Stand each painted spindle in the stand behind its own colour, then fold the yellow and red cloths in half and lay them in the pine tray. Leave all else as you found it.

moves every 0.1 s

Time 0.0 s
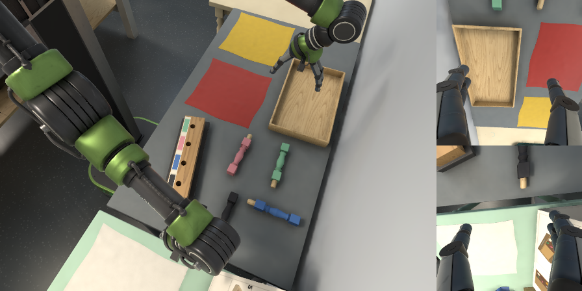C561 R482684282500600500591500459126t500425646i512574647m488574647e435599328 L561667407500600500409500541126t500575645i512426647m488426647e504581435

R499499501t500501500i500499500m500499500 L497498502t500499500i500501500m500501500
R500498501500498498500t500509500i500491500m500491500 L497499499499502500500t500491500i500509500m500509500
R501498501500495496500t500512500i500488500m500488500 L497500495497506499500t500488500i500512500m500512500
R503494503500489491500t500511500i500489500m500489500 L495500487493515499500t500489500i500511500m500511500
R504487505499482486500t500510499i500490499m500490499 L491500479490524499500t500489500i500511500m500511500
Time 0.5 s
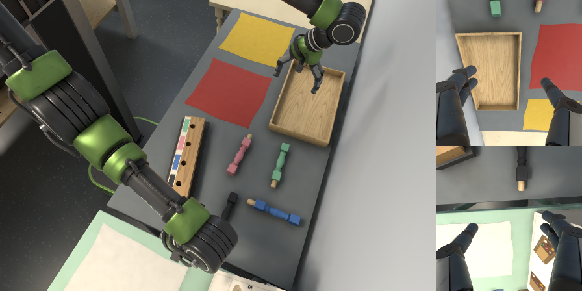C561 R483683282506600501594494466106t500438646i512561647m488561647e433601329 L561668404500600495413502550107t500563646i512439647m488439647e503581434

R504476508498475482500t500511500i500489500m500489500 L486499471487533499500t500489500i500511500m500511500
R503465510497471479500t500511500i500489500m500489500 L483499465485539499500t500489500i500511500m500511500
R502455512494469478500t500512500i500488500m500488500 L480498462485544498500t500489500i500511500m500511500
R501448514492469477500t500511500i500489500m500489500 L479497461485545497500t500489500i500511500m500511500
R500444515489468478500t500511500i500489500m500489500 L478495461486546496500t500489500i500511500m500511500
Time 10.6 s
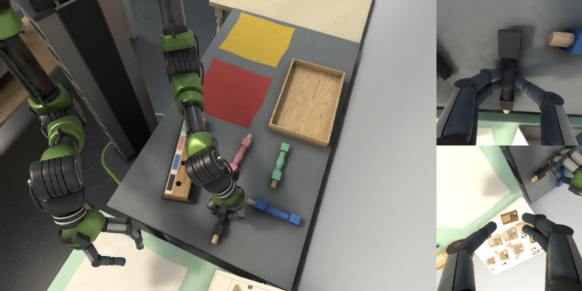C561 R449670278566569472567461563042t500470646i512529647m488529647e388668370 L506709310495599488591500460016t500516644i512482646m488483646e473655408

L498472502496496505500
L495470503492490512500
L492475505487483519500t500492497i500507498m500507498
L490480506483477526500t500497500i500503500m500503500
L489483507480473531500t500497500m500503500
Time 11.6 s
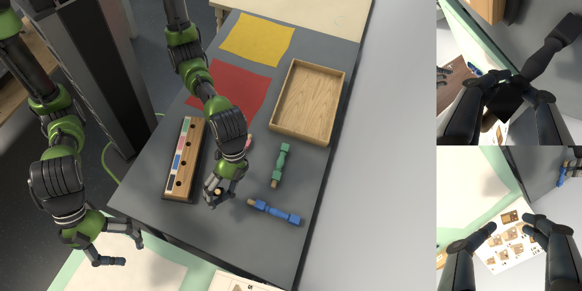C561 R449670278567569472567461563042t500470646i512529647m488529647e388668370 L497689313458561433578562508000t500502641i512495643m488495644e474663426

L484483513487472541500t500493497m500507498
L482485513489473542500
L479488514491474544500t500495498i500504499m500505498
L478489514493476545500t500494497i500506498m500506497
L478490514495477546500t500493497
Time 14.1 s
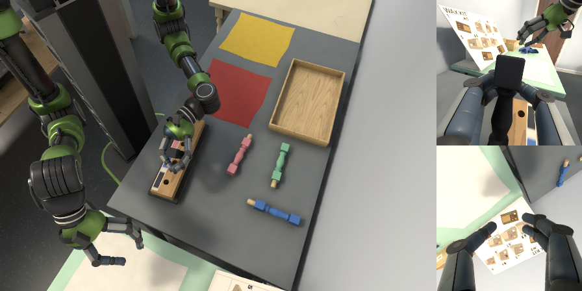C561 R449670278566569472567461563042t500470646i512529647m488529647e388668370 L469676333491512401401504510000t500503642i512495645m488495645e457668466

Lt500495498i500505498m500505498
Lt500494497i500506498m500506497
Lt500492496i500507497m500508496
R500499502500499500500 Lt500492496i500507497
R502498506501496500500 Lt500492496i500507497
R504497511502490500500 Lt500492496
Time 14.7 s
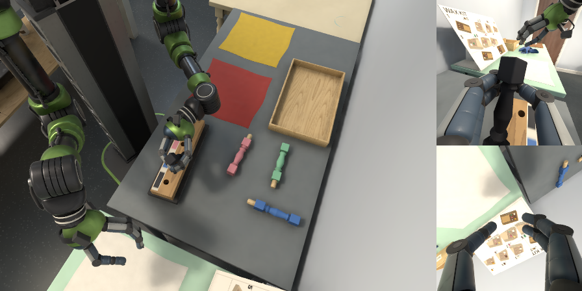C561 R449670279567569473566461564042t500470646i512529647m488529647e388668370 L469677333491512401401504510000t500502642i512496645m488496645e457668466

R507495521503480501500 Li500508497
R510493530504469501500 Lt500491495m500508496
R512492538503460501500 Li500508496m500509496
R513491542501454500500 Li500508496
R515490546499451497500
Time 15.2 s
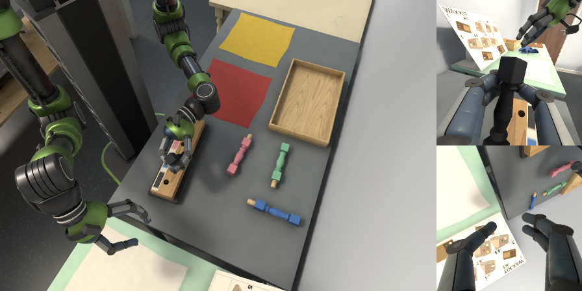C561 R454667291570571506534459584042t500470646i512529647m488529647e389668368 L469677333491512401401504510000t500501642i512496645m488497645e457668466

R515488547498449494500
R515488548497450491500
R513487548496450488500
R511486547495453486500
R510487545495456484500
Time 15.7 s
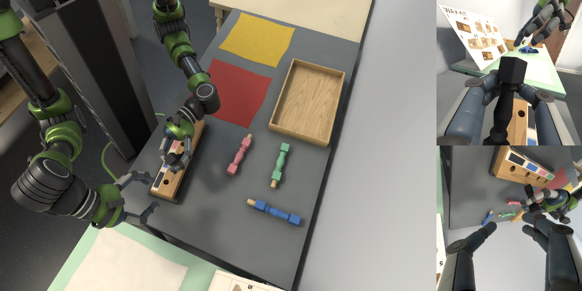C561 R459663310559565547472463588042t500470646i512529647m488529647e390667364 L469677333491512401401504510000t500501642i512496645m488497645e457668466

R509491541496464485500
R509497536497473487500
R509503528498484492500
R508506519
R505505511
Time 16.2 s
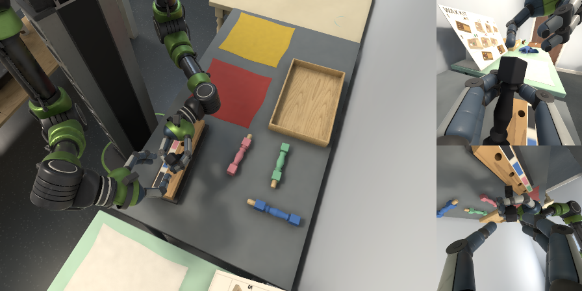C561 R463661326546560566431476569042t500470646i512529647m488529647e390668366 L469677333491512401401504510000t500501642i512496645m488497645e457668466

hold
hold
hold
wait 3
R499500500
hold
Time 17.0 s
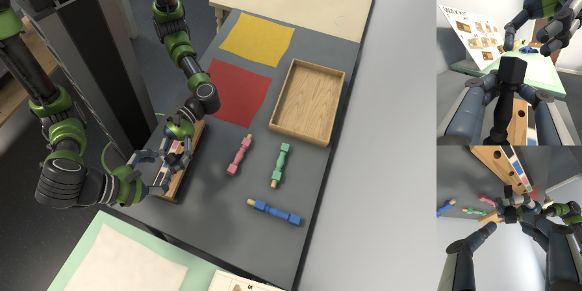C561 R463662327546559567431476568042t500470646i512529647m488529647e389668367 L469677333491512401401504510000t500501642i512496645m488497645e457668466

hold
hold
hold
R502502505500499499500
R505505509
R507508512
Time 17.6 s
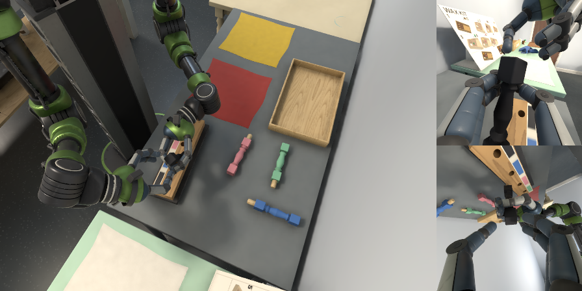C561 R464663328545559567430477568042t500470646i512529647m488529647e389668368 L469677333491512401401504510000t500501642i512496645m488497645e457668466

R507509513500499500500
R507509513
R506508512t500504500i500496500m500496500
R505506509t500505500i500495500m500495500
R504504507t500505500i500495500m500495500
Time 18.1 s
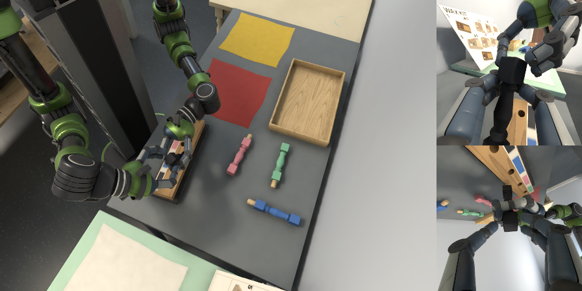C561 R467667333545559567430476567035t500473646i512526647m488526646e388668372 L469677333491512401401504510000t500501642i512496645m488497645e457668466

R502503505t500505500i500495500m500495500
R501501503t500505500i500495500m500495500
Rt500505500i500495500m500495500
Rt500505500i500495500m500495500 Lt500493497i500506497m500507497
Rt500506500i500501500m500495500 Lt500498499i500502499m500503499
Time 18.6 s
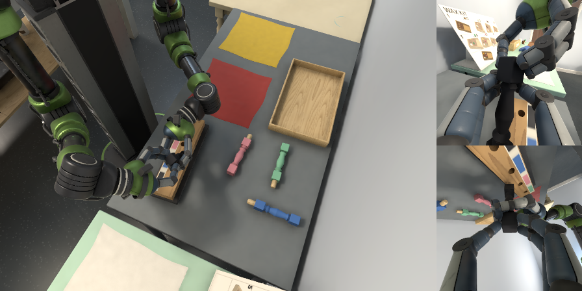C561 R468667334545559567430477567024t500479646i512521647m488520647e387668372 L469677334491512401401504510000t500502642i512496645m488497645e457668466

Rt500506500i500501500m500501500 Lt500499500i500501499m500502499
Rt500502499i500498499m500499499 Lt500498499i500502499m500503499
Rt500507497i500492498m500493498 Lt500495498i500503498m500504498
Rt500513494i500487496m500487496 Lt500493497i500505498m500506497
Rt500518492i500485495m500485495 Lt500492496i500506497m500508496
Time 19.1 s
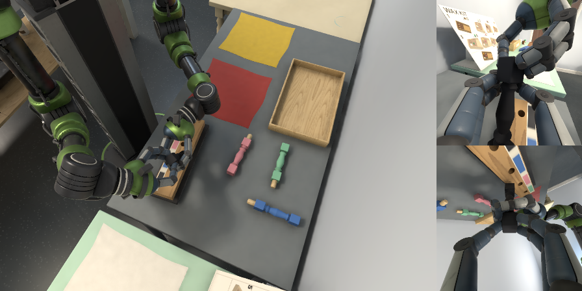C561 R468667334545559567430477567021t500481645i512520646m488519646e387668372 L469677333491512401401504510000t500502642i512496645m488496645e457668466

Rt500517493 Lt500491495i500508497m500509496
Lt500492496i500507497m500507497
Rt500515494 L499501501t500504500i500496500m500496500
Rt500510497i500490497m500490497 L499502501t500522503i500480502m500480502
L500503501t500531504i500476502m500472502
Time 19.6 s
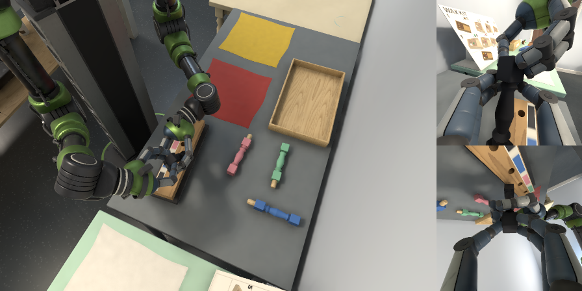C561 R468667334545559567430476567021t500482645i512520646m488519646e387668372 L469677333491512401401504510009t500513644i512487646m488487646e457668466

L500503501t500527502i500475501m500475501
Rt500511496 Li500485500
Lt500506500
L499500501
hold
L499500503
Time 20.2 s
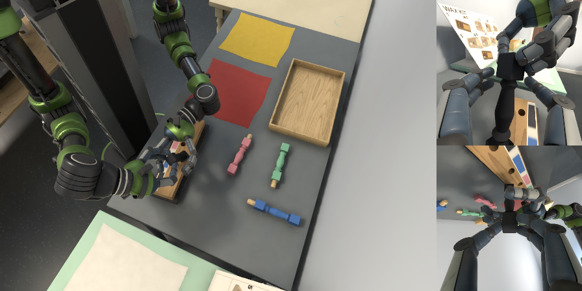C561 R468667334545559567430476567021t500481645i512520646m488519646e387668372 L469678333491512401401504510050t500534646i512467646m488467646e457668466

L500499505
R500498501 L501498509
R500497501 L501498513
R499495501 L501497518
R499494501 L501496523
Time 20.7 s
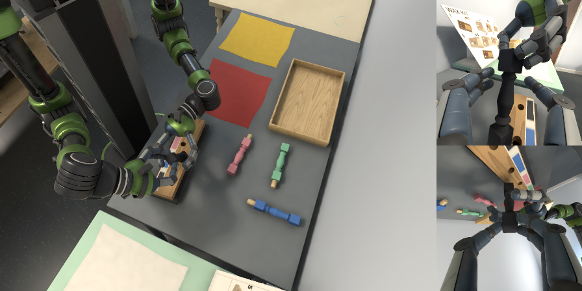C561 R468666334545559567430477567021t500481645i512520646m488519646e387668372 L470677338491512401401504510050t500534646i512467646m488467646e455667469

R498492500498500500500 L502496528
R498490500497500501500 L502496530
R497488499494499501500 L503496530
R495486499490498502500 L502496528
R493485498486497503500 L502497523
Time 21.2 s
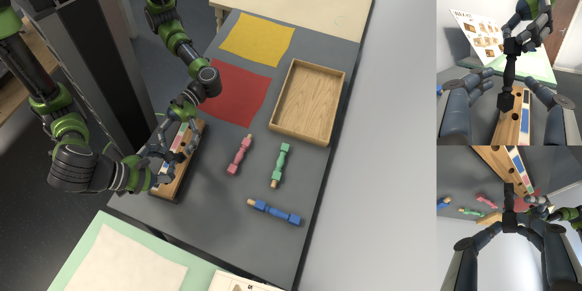C561 R467663333544563564430480568021t500481645i512520646m488519646e388668371 L471676349491512401401504510050t500534646i512467646m488467646e449665477

R491485498483497504500 L501498518
R490486498481497504500 L500498512
R489488499480497505500 L500499508
R489491500480497505500
R489494501481497505500
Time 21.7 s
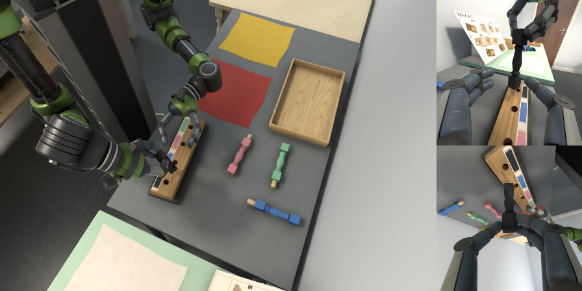C561 R462658332536582544427495568021t500481645i512520646m488519646e390668370 L471675354491512401401504510050t500534646i512467646m488467646e446664479

R490498501483497504500
R492500501485497503500
R494501501489498502500
R495501501492498502500
hold
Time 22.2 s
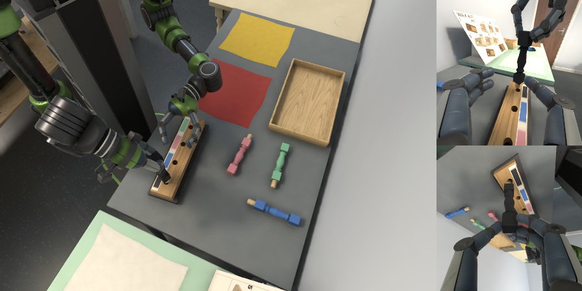C561 R460658331531590529425505566021t500481645i512520646m488519646e388668373 L471675354491512401401504510050t500534646i512467646m488467646e446664479

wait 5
L499499500
hold
hold
hold
R500500501500501500500
R500501501501504500500
R500503501502507501500
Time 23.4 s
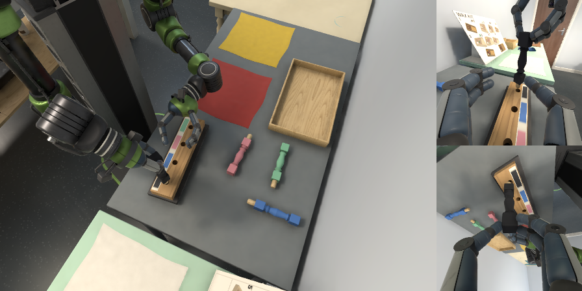C561 R460659331531591529425505566021t500481645i512520646m488519646e387668373 L471675354491512401401504510050t500534646i512467646m488467646e446664479

R500505501
R500506501
R499507501
R499507501
R499507501
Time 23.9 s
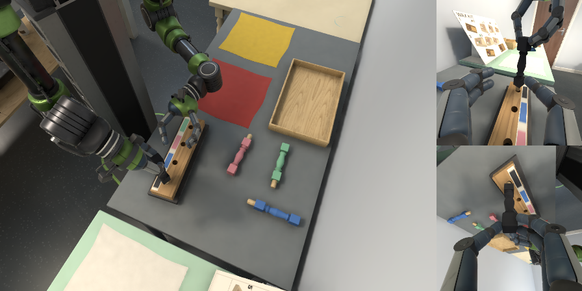C561 R460661331532591529429503570021t500481645i512520646m488519646e386668375 L471675354491512401401504510050t500534646i512467646m488467646e446664479

R499507501
R499507501
R499507501
R500507501
R500507500
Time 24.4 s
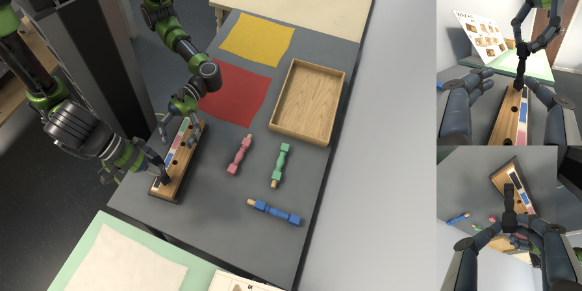C561 R460664331532591529429503570021t500481645i512520646m488519646e384669377 L471675354491512401401504510050t500534646i512467646m488467646e446664479

R499507501
R499506501
R499505501
hold
R499502500
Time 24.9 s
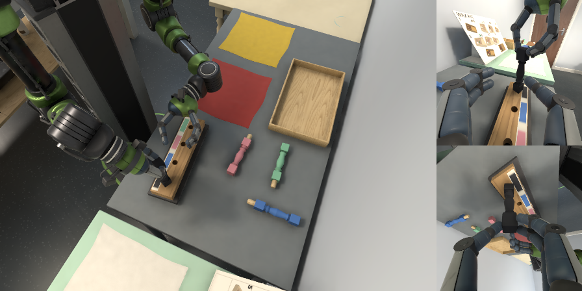C561 R460667331532590528429503570021t500481645i512520646m488519646e382669379 L471675354491512401401504510050t500534646i512467646m488467646e446664479

hold
Rt500510497i500489497m500489496
R500500501
Rt500509497i500490497m500490496
Rt500504499i500496499m500496499
Rt500500499i500501500m500501500
Rt500499500i500502500m500502500
Rt500498500i500503500m500503500
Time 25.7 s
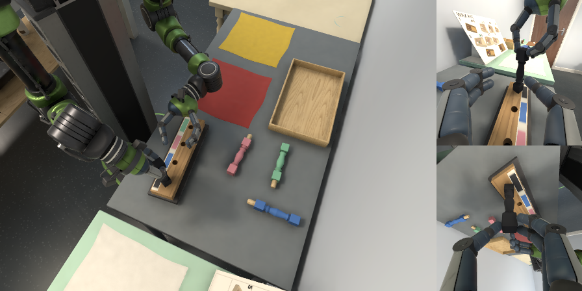C561 R460667331532591528429503570023t500480645i512521647m488520646e382669379 L471675354491512401401504510050t500534646i512467646m488467646e446664479

Rt500496500i500504500m500504500
Rt500490500i500509500m500509500
Ri500506500
Ri500504500
hold
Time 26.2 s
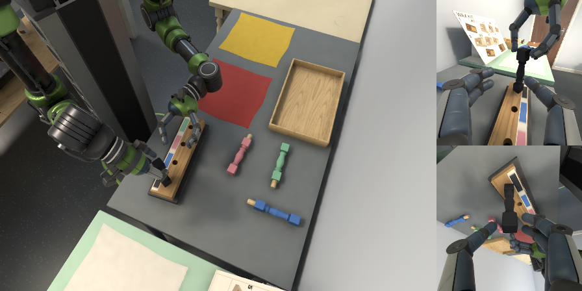C561 R460668331532591528429503570041t500471645i512529647m488528647e382669379 L471675354491512401401504510050t500534646i512467646m488467646e446664479

hold
hold
R497494498 L504502496502500501500t500499500
R495488496 L511505491506499502500t500495499i500503500m500504500
R493480491 L523509481513498505500t500496500m500503500
R495475487501499500500 L533512473520497509500t500495499i500504500m500504500
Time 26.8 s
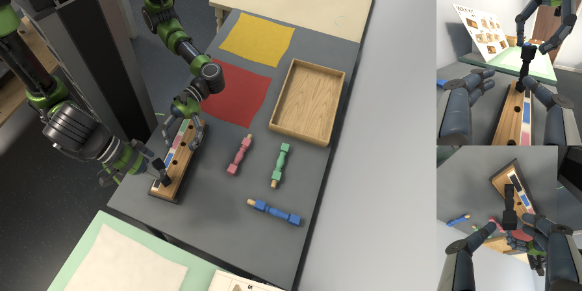C561 R459664330532591528429503570043t500469645i512529647m488530646e384669377 L474677351491518402400501509045t500531645i512469646m488469646e448666475

R505475482503498499500 L541514467526495514500t500489497i500509498m500509498
R517477479503497499500 L544514465530494518500t500501500i500501500m500501500
R525480480500497497500 L546514465532491520500t500503501
R527481483496498495500 L546514466534489520500
R522480488490501492500 L546515467535486520500
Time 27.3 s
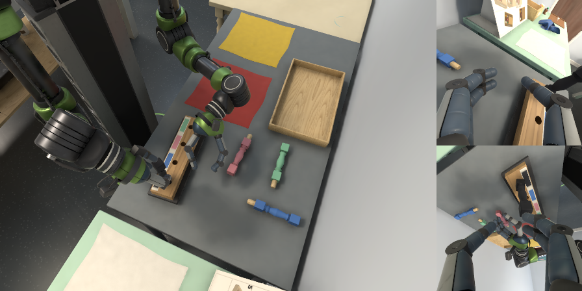C561 R465655322533589531427504568043t500469645i512529647m488530646e395667364 L493684337491554416403475495041t500530645i512472646m488471646e463668453

R516479493486503490500 L548516468535483518500
R511482496487504491500 L551516468535480516500
R508487497491503494500 L554516468535478514500
R505492498495501497500 L556514468534475512500
L558511469533473509500
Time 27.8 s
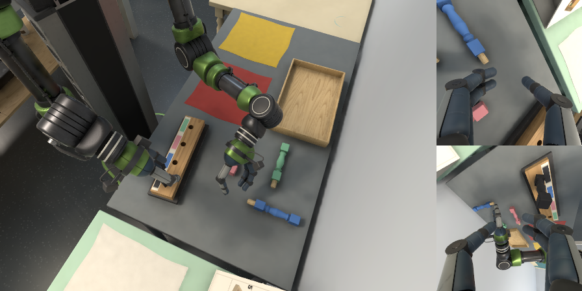C561 R471649319543589516430521569043t500469645i512529647m488530646e395667365 L515693324492586450418466453042t500530645i512471646m488471646e482662428

R500499500499500499500 L559507471532470506500
L558503473531469504500
L552500477528470502500
L545499481524473500500
L534504487517479499500
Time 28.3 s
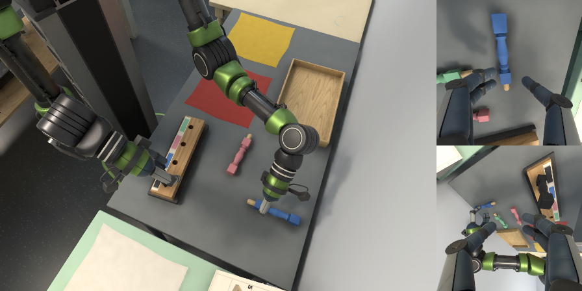C561 R471649319544589515431523568043t500469645i512529647m488530646e395667365 L537695314497599487446487417042t500530645i512471646m488471646e498644405

R500499501 L523511493511485498500
L512516498506492498500
L505516500
L501511501
hold
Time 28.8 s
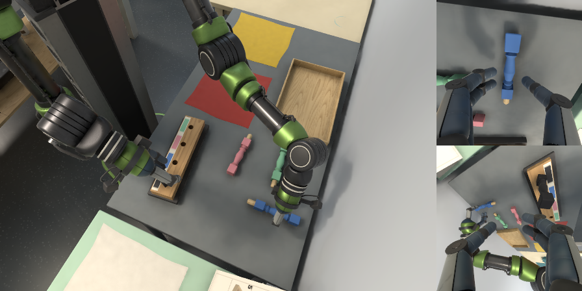C561 R471649319544589515431523568043t500469645i512529647m488530646e395667365 L545700312499600500461500408042t500530645i512471646m488471646e502637398

L499501501
hold
hold
L499505501
L499511501
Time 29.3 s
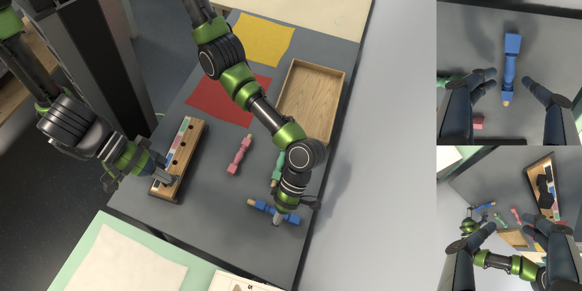C561 R471649319544589515431523568043t500469645i512529647m488530646e395667365 L545702312500600500461500408042t500530645i512471646m488471646e502637399

L499517502
L499518501t500496500i500504500m500504500
L499515502t500495500m500505500
L499511501t500495500i500505500
Lt500495500i500504500m500505500
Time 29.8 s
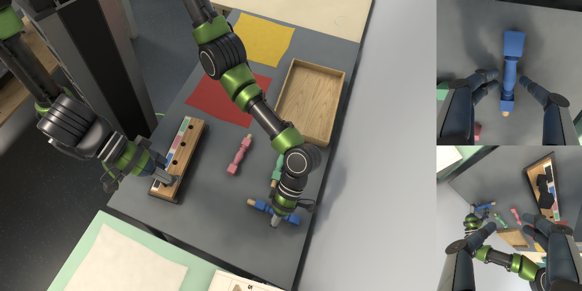C561 R471649319544589515431523568043t500469645i512529647m488530646e395667365 L544709312500600500461500408033t500525645i512475646m488475646e502636398

Lt500495500i500504500m500505500
L499500501t500495500i500504500
Lt500495500i500504500m500505500
Lt500495500i500504500m500505500
Lt500501500i500504500
